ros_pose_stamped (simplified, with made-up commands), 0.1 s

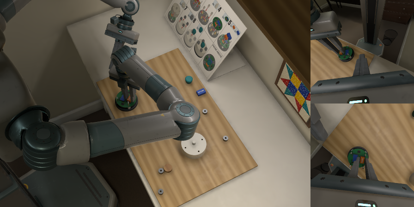R 480 -29 60, 0 -1 -100, 45 -90 1, 21. L 497 109 103, -63 -31 -71, -43 90 0, 0. Base. Camera 34 -846 1534, 30 42 -86, 79 -61 -2
right_pose: {position: {x: 0.4803, y: -0.0288, z: 0.0599}, orientation: {x: 0.973, y: 0.229, z: -0.003, w: 0.004}}
right_gripper: {position: 0.0208}
left_pose: {position: {x: 0.4971, y: 0.1093, z: 0.1032}, orientation: {x: 0.205, y: -0.901, z: 0.087, w: 0.372}}
left_gripper: {position: 0.0000}
base: {forward: 0.0000, left: 0.0000, turn_left: 0.000}

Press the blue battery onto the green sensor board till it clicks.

right_pose: {position: {x: 0.4803, y: -0.0287, z: 0.0829}, orientation: {x: 0.974, y: 0.229, z: -0.002, w: 0.003}}
left_pose: {position: {x: 0.4972, y: 0.1094, z: 0.1030}, orientation: {x: 0.205, y: -0.901, z: 0.087, w: 0.372}}
